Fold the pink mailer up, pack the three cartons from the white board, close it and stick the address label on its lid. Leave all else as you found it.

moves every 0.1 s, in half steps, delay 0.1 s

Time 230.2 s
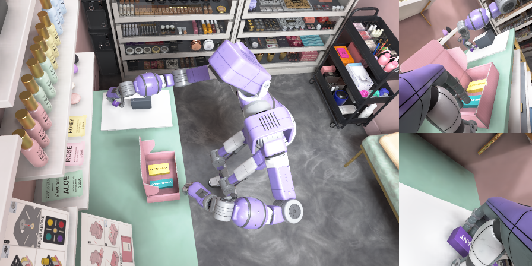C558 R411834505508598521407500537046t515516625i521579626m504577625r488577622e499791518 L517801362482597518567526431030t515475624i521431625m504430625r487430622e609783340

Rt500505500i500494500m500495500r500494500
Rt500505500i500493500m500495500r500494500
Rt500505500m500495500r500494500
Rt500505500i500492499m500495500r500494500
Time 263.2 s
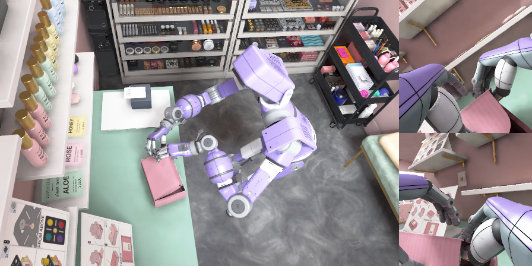C558 R475808410504559419421452461004t513536624i521552624m504558625r487561621e545809507 L484804405448585491584553515068t516496624i521413625m504413625r488412622e565795349

hold
L495502497
Lt500493500
R504510499500500500500 L492508493500494497500t500492500
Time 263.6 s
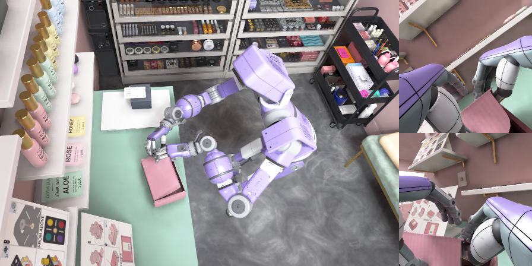C558 R475808410504559419421452461004t514537624i521552624m504559625r487561621e545809507 L483804405447584491583554514069t516496624i521413625m504413625r488412622e565795348

R508516501498500507500 L491516489504484489500
R511520504494500512500t514527487 L493522485505476483500t501491501e477504523
R512524506492500516500 L496526483505474481500
R512526506492500516500 L499528483507476479500t501490501
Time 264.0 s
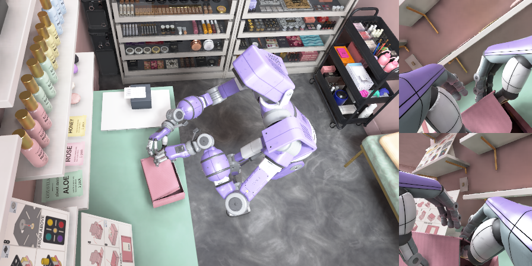C558 R476810410499555417426443463004t514537624i521553624m504559625r487561621e547811508 L483808403458590487586544526069t516497624i521413625m504413625r488412622e562796352

R511526507494500515500 L502528483508480481500t500489500
R509526505494500515500 L504526486508486481500t499489500
R508526507494500515500 L504526489506492482500t498489500
R507524505496500511500t512526488i499493497m501485493 L507518492504496486500t497490500
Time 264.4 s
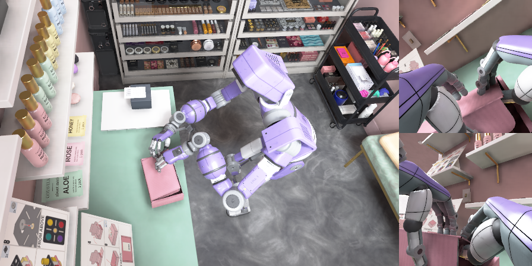C558 R478813411491549414436430467004t515537624i521553624m504559625r487561621e554815506 L485814401474596489587529540066t518493625i521413625m504413625r488412622e560798356

L512504498504498492500
L515496503502500496500t496493499
L514494504500500497500
L517494505500500497500
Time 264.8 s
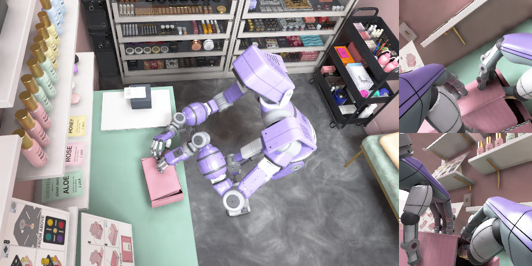C558 R478814411488547413440427469004t515537624i521553624m504559625r487561621e557818502 L488815401479597490588523541062t514488624i521412625m504411625r488412622e560798356

L518496506502500496500t500501500m500503500
L514498504t501506500
L505500503t501508500
R500510503
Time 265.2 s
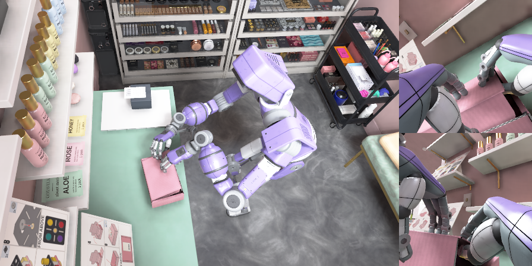C558 R478815411488547413440427468004t515537624i521553624m504559625r487561621e557818503 L491814402481598491589521541063t514489624i521412625m504411625r488412622e560799357

Lm500504500
hold
R500500500500500500500t511526488m501485492 Lm500505501
hold
hold
